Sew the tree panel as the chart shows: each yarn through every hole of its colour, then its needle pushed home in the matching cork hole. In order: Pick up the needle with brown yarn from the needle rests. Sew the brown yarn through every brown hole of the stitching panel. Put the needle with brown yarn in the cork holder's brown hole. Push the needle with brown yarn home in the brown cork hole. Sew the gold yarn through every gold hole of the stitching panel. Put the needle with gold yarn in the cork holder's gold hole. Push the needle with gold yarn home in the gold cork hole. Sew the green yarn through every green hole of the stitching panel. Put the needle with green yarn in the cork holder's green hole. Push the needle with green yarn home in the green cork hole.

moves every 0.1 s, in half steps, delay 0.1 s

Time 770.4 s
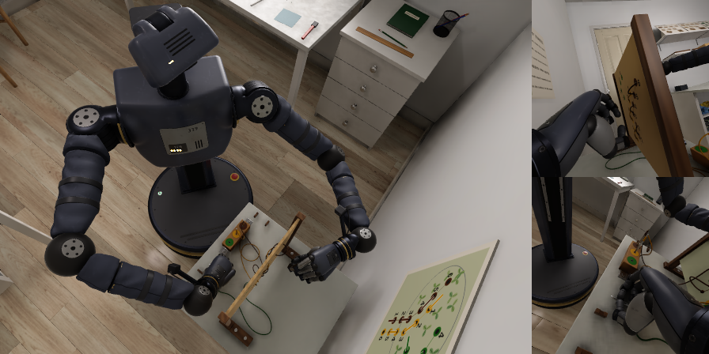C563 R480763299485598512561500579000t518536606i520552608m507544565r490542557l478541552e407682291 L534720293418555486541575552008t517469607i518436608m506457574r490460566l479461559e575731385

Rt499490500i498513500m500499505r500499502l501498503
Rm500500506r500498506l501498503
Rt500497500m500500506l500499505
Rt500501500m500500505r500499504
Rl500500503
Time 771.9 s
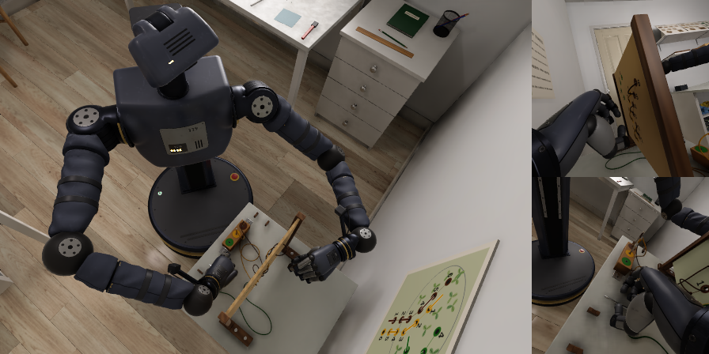C563 R483760296490599508561499579012t517528606i518566608m507543574r490540566l478539560e407681291 L534720293418555486541575552008t517469607i518436608m506457574r490460566l479461559e575731385

R525496479487500485500
R525496481489500485500
R515498487493500490500
hold
R500500500
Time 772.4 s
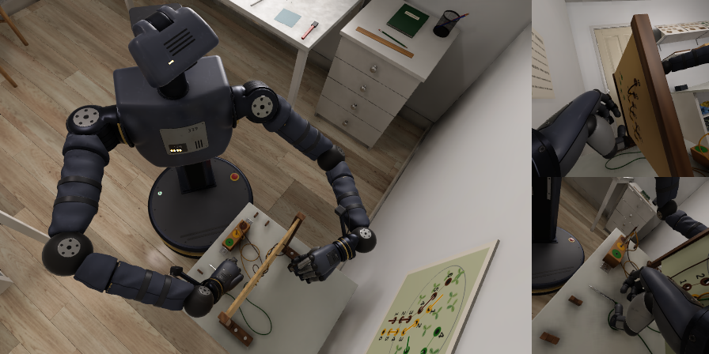C563 R489759292502600499561499579012t517528606i518566608m507543574r490540566l478539560e407681291 L534720293418555486541575552008t517469607i518436608m506457574r490460566l479461559e575731385

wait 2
R492510502504502506500
R486520503509502512500
R488524503509502510500
R494520500504502506500
hold
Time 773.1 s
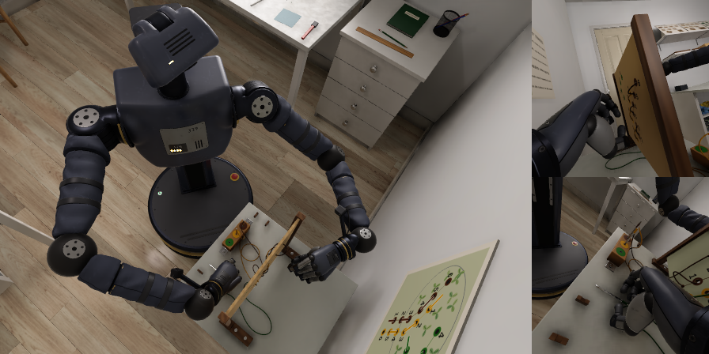C563 R487763292496600504563499578012t517528606i518566608m507543574r490540566l478539560e408683291 L534720293418555486541575552008t517469607i518436608m506457574r490460566l479461559e575731385

R498504500
Rt500501500
hold
hold
Rt500505500i500495500
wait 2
Ri500496501
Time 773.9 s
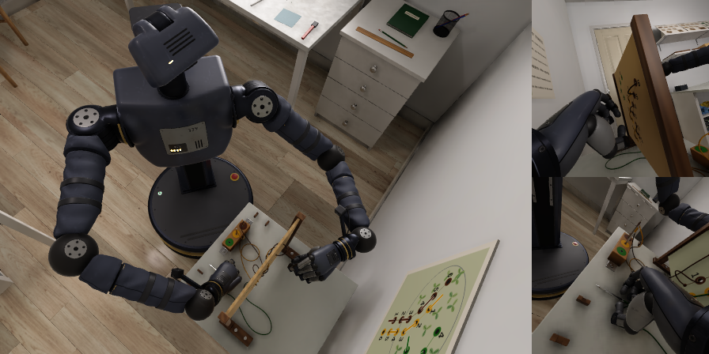C563 R487764292495600505563500578005t517532606i518562607m507543574r490540566l478539560e409684291 L534720293418555486541575552008t517469607i518436608m506457574r490460566l479461559e575731385

Ri500496501
Rt500502501i500496501
Rt500503500i500495500
Ri501495500
Rt501503500i501495500
